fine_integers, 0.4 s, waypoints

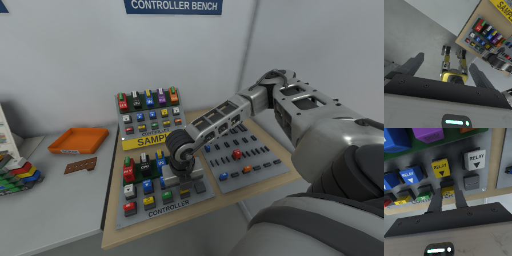R 312 -163 34, 0 0 -100, -31 -95 0, 28. L 364 174 471, 0 0 -100, 0 -100 0, 110. Base. Head -36 38. Camera 109 -50 476, 64 -46 -62, -58 -81 0
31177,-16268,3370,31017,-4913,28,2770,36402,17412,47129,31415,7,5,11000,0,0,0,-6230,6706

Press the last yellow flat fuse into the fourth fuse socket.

31175,-16274,3371,31017,-4926,2,4070,36442,17395,47173,31418,1,-1,11000,-20,-1,0,-6227,6706
